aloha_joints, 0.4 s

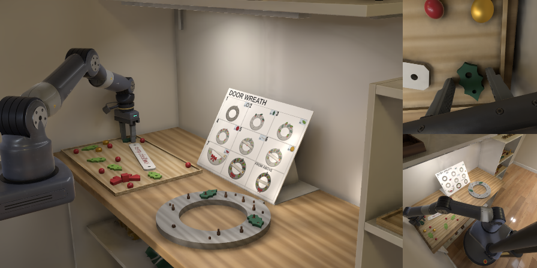R joints -40 80 30 0 70 27, 564 426 819, 0 -1 -100, -22 97 -1, 53. Torso joints 538. Base. Camera -245 -1414 1460, 51 80 -30, 84 -54 -3
[-0.702, 1.394, 0.526, -0.006, 1.221, 0.480, 0.48, 0.538, 0.000, 0.000, 0.000]

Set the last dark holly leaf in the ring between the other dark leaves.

[-0.702, 1.396, 0.525, -0.006, 1.222, 0.479, 0.34, 0.538, 0.000, 0.000, 0.000]
